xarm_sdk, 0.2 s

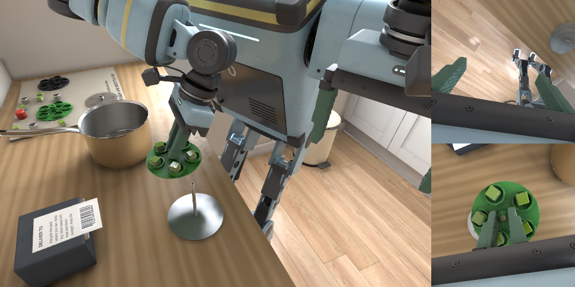R 379 50 150, 37 -20 -90, -47 -88 1, 17. L 343 369 303, 0 0 -100, 0 -100 0, 110. Base. Camera 626 392 506, -57 -52 -64, -67 74 -1
right.set_servo_cartesian([378.7, 49.9, 149.6, 179.6, -25.2, -27.6])
right.set_gripper_position(133)
left.set_servo_cartesian([343.2, 368.8, 302.6, 180.0, -0.1, 0.1])
left.set_gripper_position(850)
base.move(0.0, 0.0, 0.0)

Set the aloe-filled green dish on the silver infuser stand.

right.set_servo_cartesian([378.8, 52.6, 143.6, 180.0, -25.1, -27.4])
right.set_gripper_position(109)
left.set_servo_cartesian([342.9, 368.6, 302.9, 180.0, -0.1, 0.1])
base.move(-0.2, 0.1, 0.0)
